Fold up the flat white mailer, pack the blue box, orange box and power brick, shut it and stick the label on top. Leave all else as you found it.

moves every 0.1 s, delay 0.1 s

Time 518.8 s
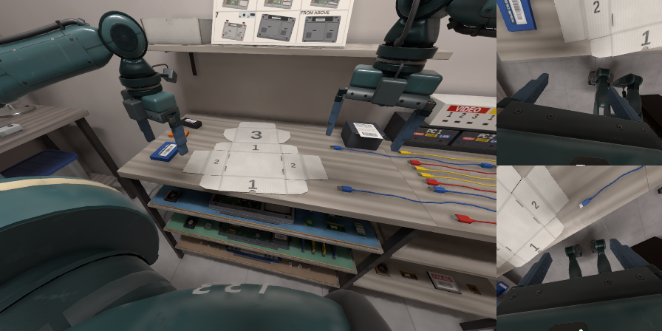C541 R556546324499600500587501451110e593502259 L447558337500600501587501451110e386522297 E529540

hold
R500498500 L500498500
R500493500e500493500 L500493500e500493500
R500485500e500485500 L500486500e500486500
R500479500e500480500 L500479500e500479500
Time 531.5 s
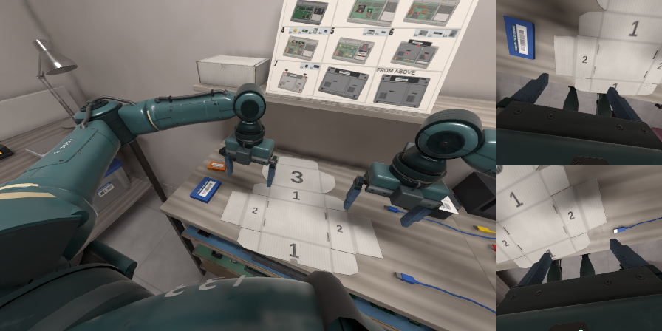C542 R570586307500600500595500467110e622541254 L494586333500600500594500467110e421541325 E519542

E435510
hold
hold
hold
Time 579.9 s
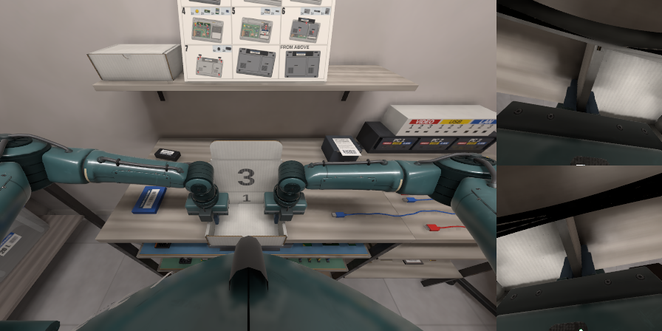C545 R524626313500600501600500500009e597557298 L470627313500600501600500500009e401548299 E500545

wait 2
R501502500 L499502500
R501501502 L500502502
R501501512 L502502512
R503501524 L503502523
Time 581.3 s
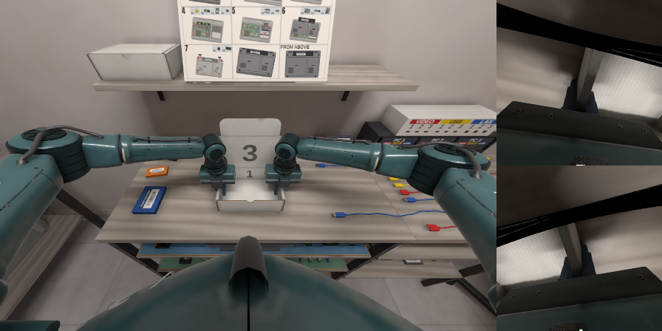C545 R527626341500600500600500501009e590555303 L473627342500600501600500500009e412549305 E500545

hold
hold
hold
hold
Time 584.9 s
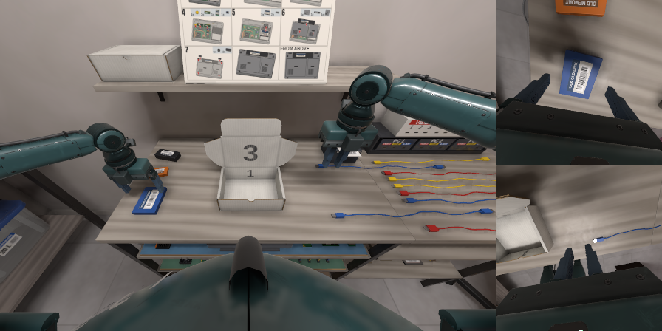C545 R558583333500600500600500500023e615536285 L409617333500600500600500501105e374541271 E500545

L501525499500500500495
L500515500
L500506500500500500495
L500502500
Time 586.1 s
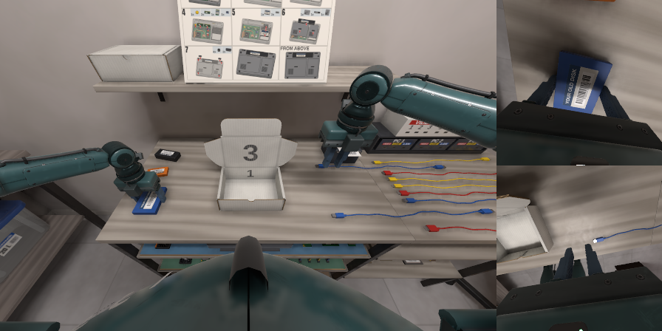C545 R558583333500600500600500500023e616536285 L410628333500600500600500501080e376545273 E500545

L500500500500500500495
L500497500
L502486500
L506474501
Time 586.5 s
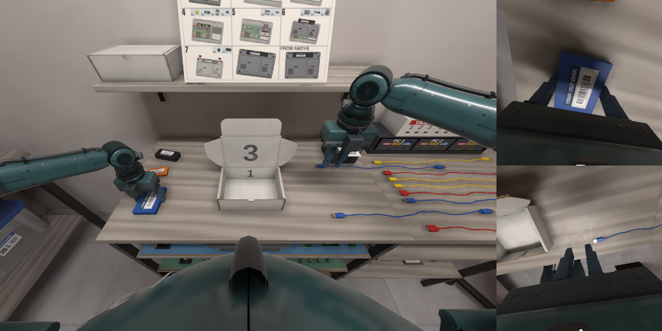C545 R558583333500600500600500500023e616536285 L410628332500600500600500501077e376545273 E500545

L519470503
L534473505e509489516
L543475506
L545476507
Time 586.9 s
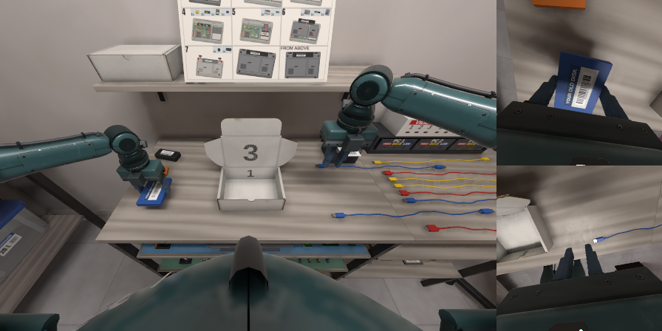C545 R558583333500600500600500500023e616536285 L420615334500600500600500501077e377541275 E500545

L545477507
L546479506
L547482506
L548487506e529494527
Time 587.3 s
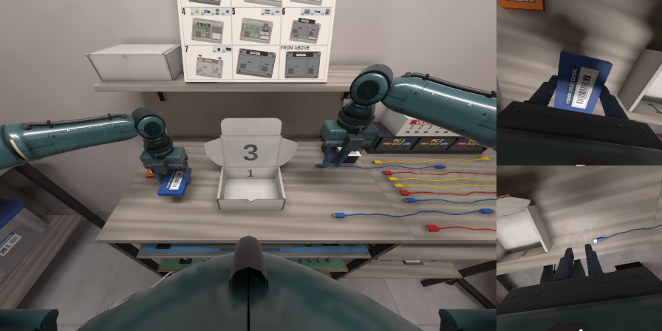C545 R558583333500600500600500500023e615536285 L438607337500600500600500501077e385538286 E500545

L549492506e532495527
L550497505e535498526
L551499505
L551499505
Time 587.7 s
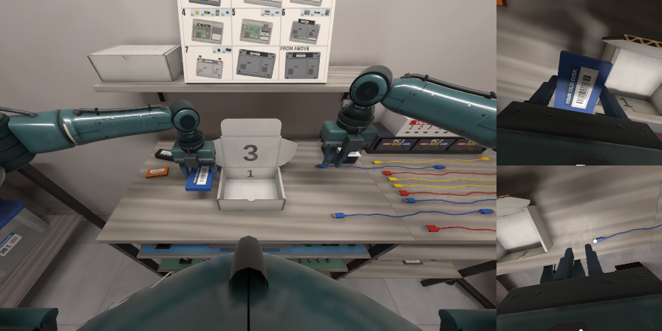C545 R558583333500600500600500500023e615536285 L462603340500600500600500501077e399537298 E500545

L551500505
L550501505
L546505505e539501513
L538511504e534504509
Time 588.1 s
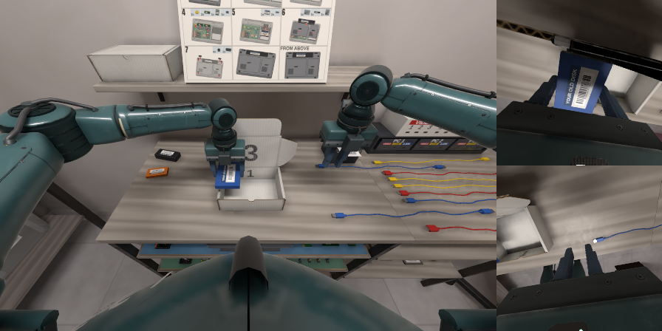C545 R558583333500600500600500500023e615536285 L484604343500600500600500501077e417539307 E500545

L522523502
L508534501
L501540500
L500539500
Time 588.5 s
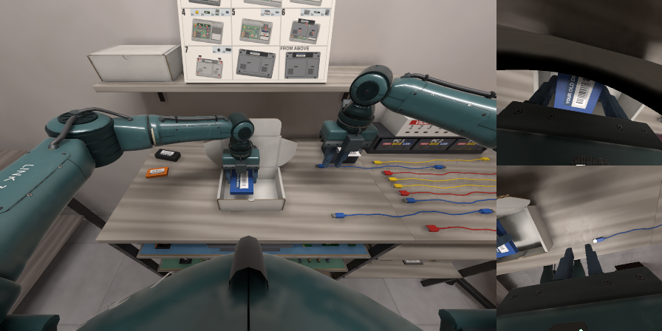C545 R558583333500600500600500500023e616536285 L492615344500600500600500501077e428543310 E500545

L500531500
L500521500500499500500
L500510500
L500503500500500500510
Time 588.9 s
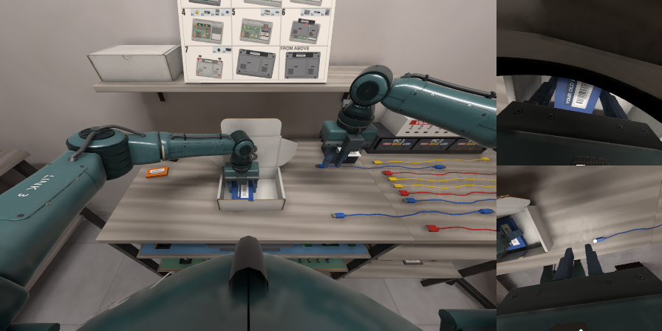C545 R558583333500600500600500500023e615536285 L492628344500600500600500502077e430551309 E500545

L500499500
hold
hold
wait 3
L499476500e496484502
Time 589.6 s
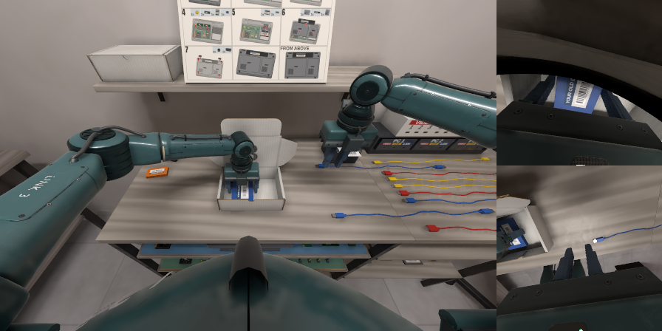C545 R558583333500600500600500500023e615536285 L492628344500600500600500501087e430552309 E500545

L499453500500500500521e491471502
L498445500
L492453499
L475470497501499500500
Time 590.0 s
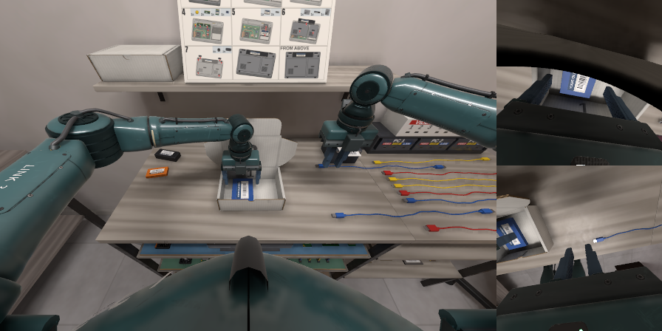C545 R558583333500600500600500500023e615536285 L492612344500600500600500502102e427542310 E500545

L457488495
L447499495502498500500e453495484
L445502495502498501500e454496480
L444503494502498501500e455497476
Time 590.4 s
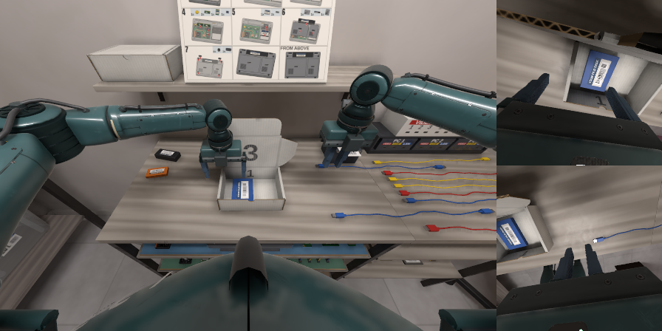C545 R558583333500600500600500500023e616536285 L476604342500600502600500503108e412538305 E500545

L445503495e458499474
L446504500502498500500e464500474
L448506507502497500500e470502476
L450507516503497501500e477502480
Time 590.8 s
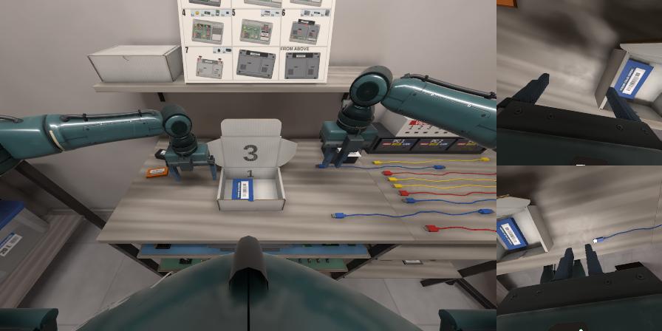C545 R558583333500600500600500500023e616537285 L455605340500600505600500505108e393538294 E500545

L451509524503497501500e485503485
L453510528503496500500e491504491
L453511529504496500500
L453511530504496501500
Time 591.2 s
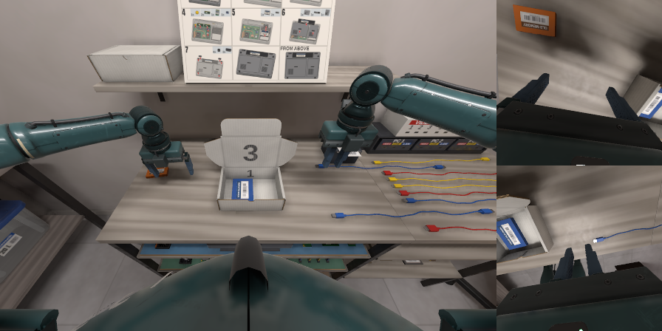C545 R558583333500600500600500500023e616537285 L433608347499600509599500510108e386539287 E500545

L454510530504496501500
L454510530504496500500
L457510528504497500500
L473506517503498500500
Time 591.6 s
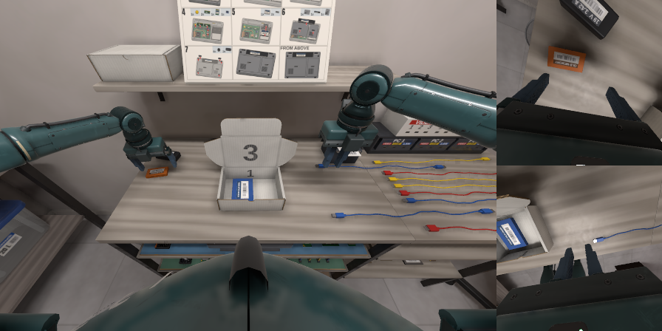C545 R558583333500600500600500500023e615536285 L412613360498599514599500516108e385542285 E500545

L492502506
hold
L501500500
L501503500
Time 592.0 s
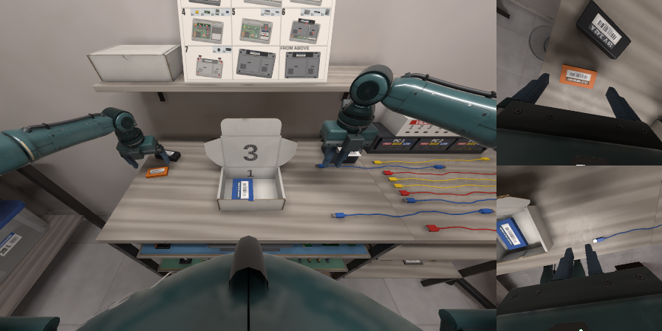C545 R558583333500600500600500500023e615536285 L402615366497598517598500518108e385543286 E500545

L500514501e504502505
L499527502
L499529503
L499524503500500500495
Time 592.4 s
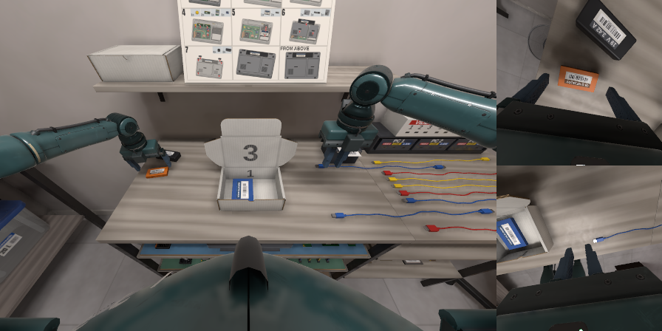C545 R558583333500600500600500500023e615536285 L402621366497598517598500518108e387545287 E500545

L500514503
L500506501500500500495
hold
L500500500500500500495
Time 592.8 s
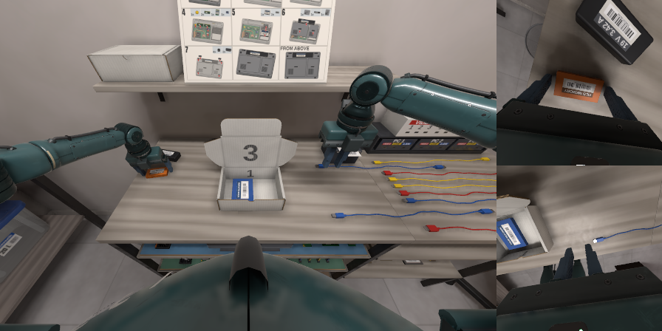C545 R558583333500600500600500500023e615536285 L401628367497598517598500518098e389549289 E500545

hold
L500500500500500500495
hold
L500500500500500500495
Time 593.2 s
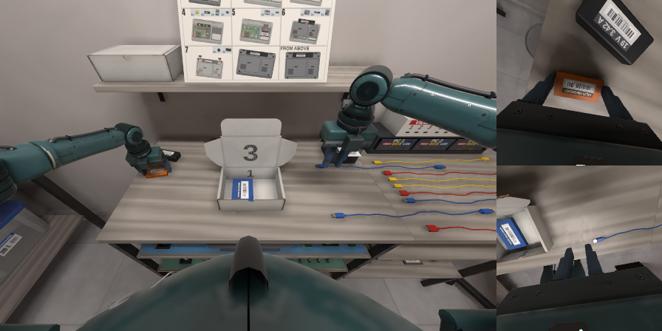C545 R558583333500600500600500500023e615536285 L401628367497598517598500518089e389549289 E500545

hold
L500500500500500500495
hold
hold
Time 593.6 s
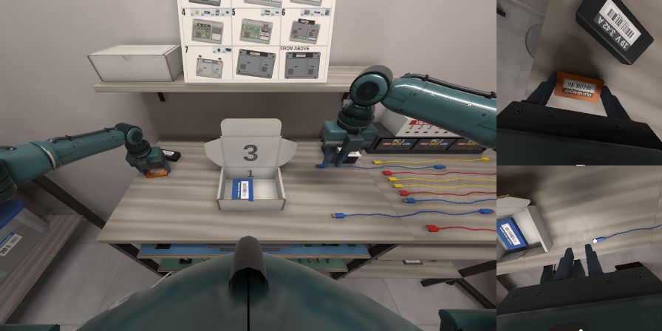C545 R558583333500600500600500500023e615536285 L401628367497598517598500518082e389549289 E500545

L502486498
L507472495500500500495
L520470486500502501500
L533477477500503501500
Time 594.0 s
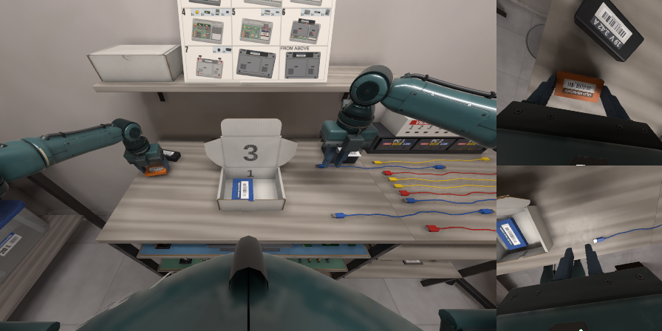C545 R558583333500600500600500500023e616536285 L403622366497598517598500518081e387546287 E500545

L539481472500503500500e492487493
L542482471500504500500
L543482470499504500500
L543482470499504500500
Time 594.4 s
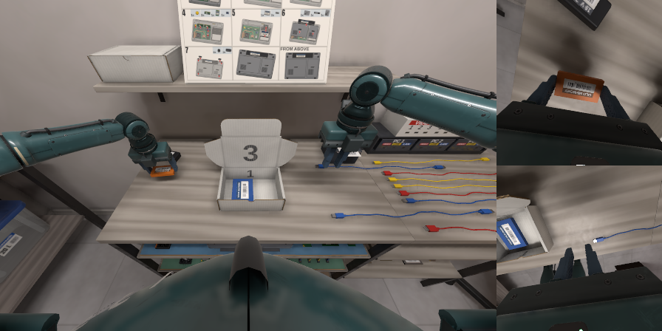C545 R558583333500600500600500500023e616537285 L419613355497598518599500513081e383541284 E500545

L543482471500504500500
L544484472500504500500
Re500501500 L546487477e513492514
L549491483499503500500e522493522
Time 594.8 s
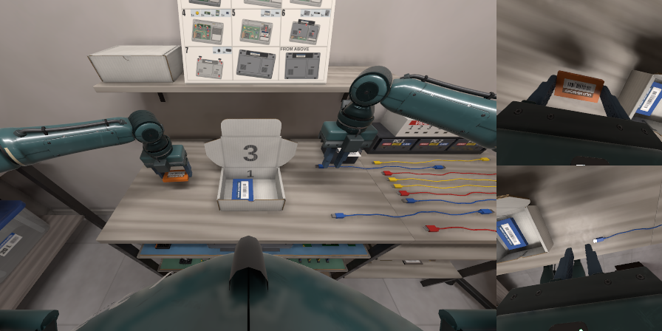C545 R558583333500600500600500500023e616537285 L439606343498598518600500508081e384539285 E500545

L552495490e528497526
L554498495500502499500e534501528
L555499497e540499528
L555500498500501500500
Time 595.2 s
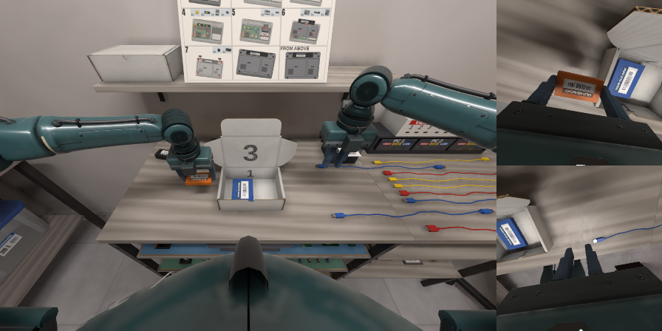C545 R558583333500600500600500500023e615537285 L461603338499598517600500504081e396537296 E500545

L555500498500502500500
L553502498
L541512498500501499500
L526523499
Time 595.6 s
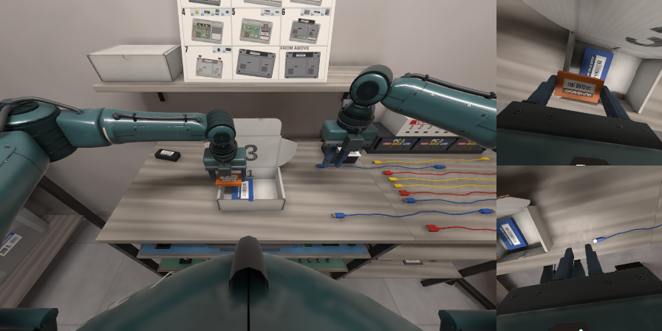C545 R558583333500600500600500500023e615537285 L485603338499598517600500502081e415537306 E500545

L512535500
L504540500e509520501
L501534500e505514500
L500523500
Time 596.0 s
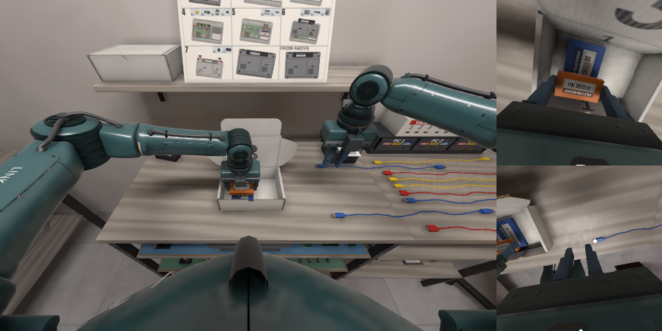C545 R558583333500600500600500500023e615537285 L492615338499599517600500502081e423545308 E500545

L499511500
L499503501500500500511
hold
hold
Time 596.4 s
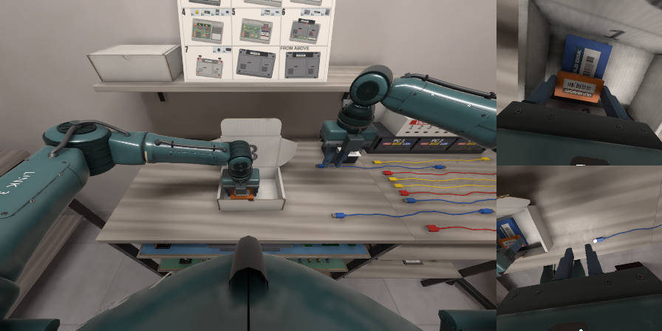C545 R558583333500600500600500500023e615537285 L492623338500598517600500502082e424548308 E500545

hold
hold
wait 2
L500477500
L499456500500501500495
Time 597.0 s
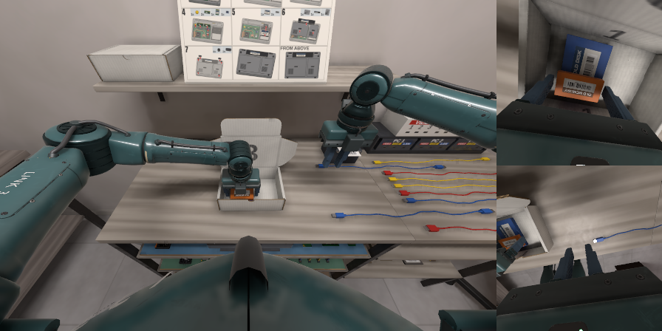C545 R558583333500600500600500500023e615537285 L492622337499599517600500502092e424548308 E500545

L493452500501502501500
L484462500502504503495
L468478502503508505495e476479492
L453492502505512507495
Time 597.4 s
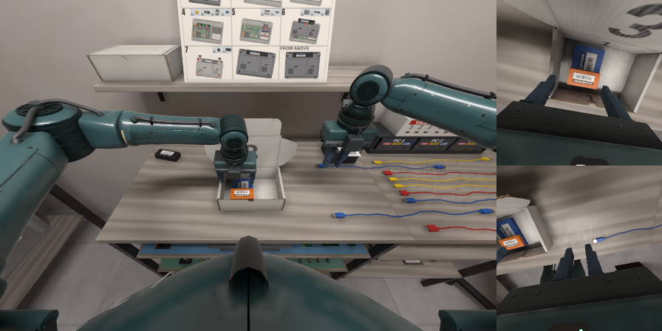C545 R558583333500600500600500500023e615537285 L487603338498598520600503497082e419538308 E500545

L446498502506514508495
L445498502506515509495
L446499503505515509495
L448499504505514509495e465493475
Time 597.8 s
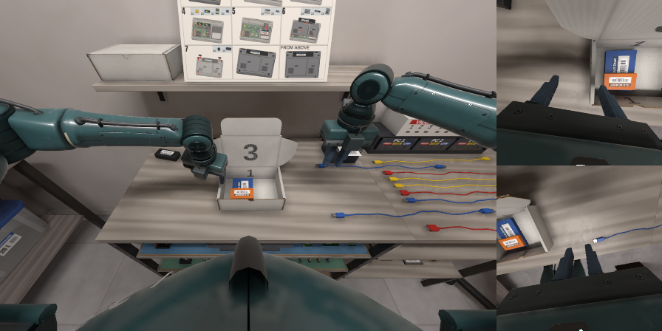C545 R558583333500600500600500500023e615537285 L464602338491595529596516476072e402533300 E500545

L453500509506514509495
L460501516506514509495
L468503523505515509495
L473503529506515508495
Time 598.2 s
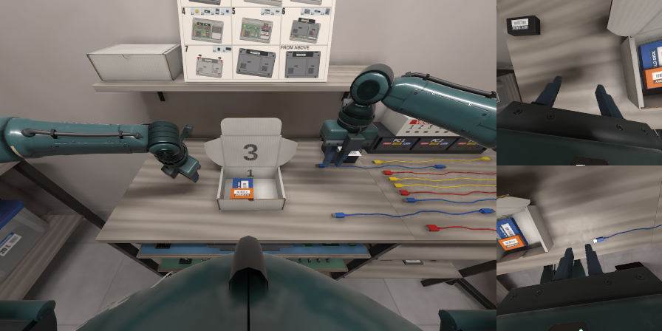C545 R558583333500600500600500500023e615537285 L445602343486591539586531458062e389532290 E500545

L475504532506515508495
L477504532506514509495e498499498
L477504532506514509495
L478503532506515508495
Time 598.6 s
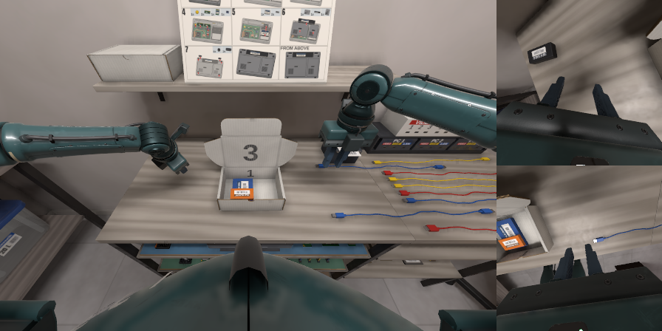C545 R558583333500600500600500500023e615537285 L434604356485585550569545444052e386533287 E500545

L477505532506515508495
L477504532507515509495
L478503532507515509500
L478503532506515508500
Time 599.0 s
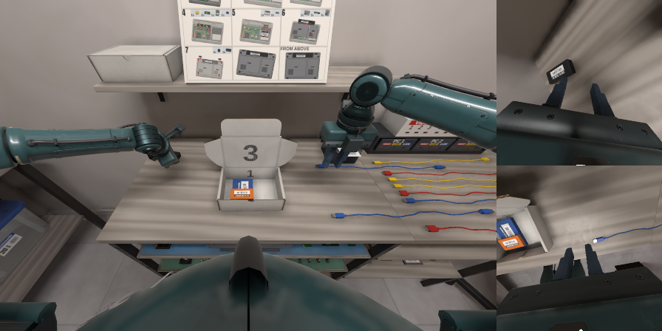C545 R558583333500600500600500500023e615537285 L423606370486578561548559435045e385534286 E500545

L478504532506515508500e502501502
L478504531506515509500e503501503
L479502532506515509500e505502505
L478504531506515508500e507504508
